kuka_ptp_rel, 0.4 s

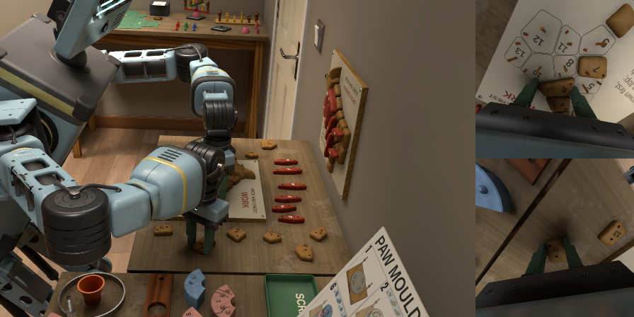R joints 129 59 -99 119 93 -86 4, 450 -273 19, -1 1 -100, -82 57 1, 34. L joints 129 4 -98 87 98 -83 106, 483 -50 26, 1 0 -100, -42 91 0, 62. Torso joints 352. Camera 465 -1131 695, 6 88 -47, 100 -4 6

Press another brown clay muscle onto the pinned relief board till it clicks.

R: PTP_REL {A1 -0.09, A2 -0.07, A3 -0.05, A4 -0.17, A5 -0.03, A6 0.06, A7 -0.10}
R: GRIP(0.0)
L: PTP_REL {A1 -0.44, A2 -0.09, A3 -0.28, A4 -0.04, A5 -0.54, A6 0.29, A7 -0.61}
L: GRIP(52.1)
